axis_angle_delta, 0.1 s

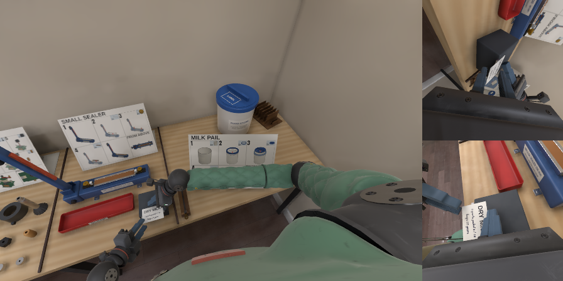R 492 128 91, 6 71 -70, 100 -8 0, 0. L 412 174 89, 72 -50 -47, 53 -4 85, 26. Base. Head -20 50. Camera 128 -26 879, 60 -22 -77, -34 -94 0

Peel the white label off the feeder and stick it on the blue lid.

right position: -0.1 -0.1 -0.8; rotation: -0.93 0.27 -0.24 0.2
left position: 0.5 -0.5 0.1
base: 0.0 0.0 0.0
